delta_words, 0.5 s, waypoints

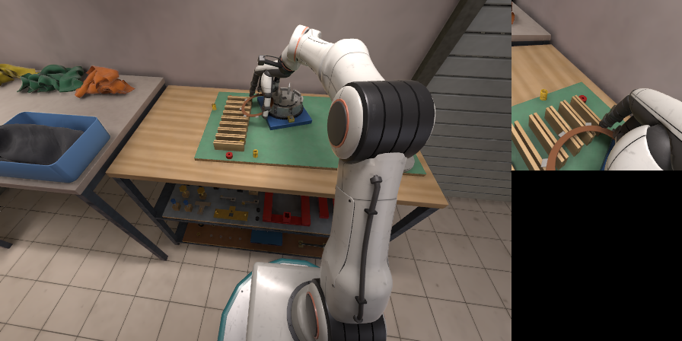R 10 474 721, -23 97 -8, -35 0 94, 92, tips 22 -9 176, 21 143 178, 9 64 90, -15 60 80, -31 59 73. Base. Head 5 52. Camera 1313, 0 78 62, 100 0 0

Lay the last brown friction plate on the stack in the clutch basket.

R up 16 close 27t500518503i500482503m500500500r500502499l501500500 B500500500
